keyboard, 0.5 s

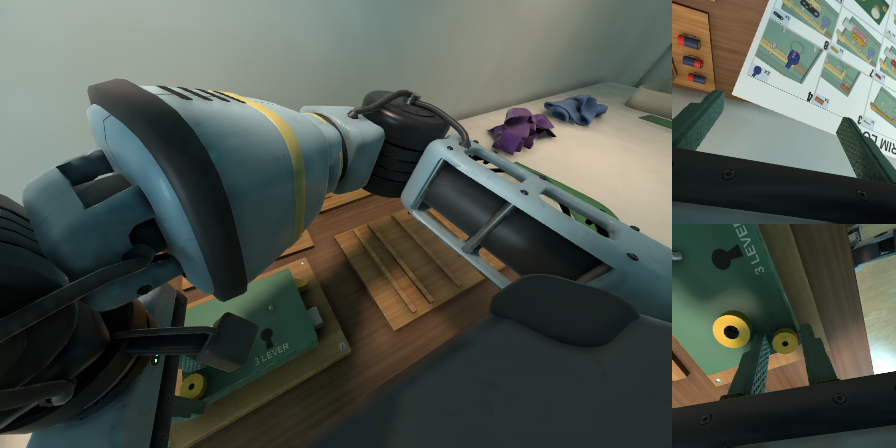R -148 281 33, 0 100 0, 30 0 -95, 31. L -376 21 -3, -19 91 37, -89 0 -45, 110. Base. Head -27 48. Camera 338, 0 74 67, 100 0 0

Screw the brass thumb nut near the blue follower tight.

R> q12
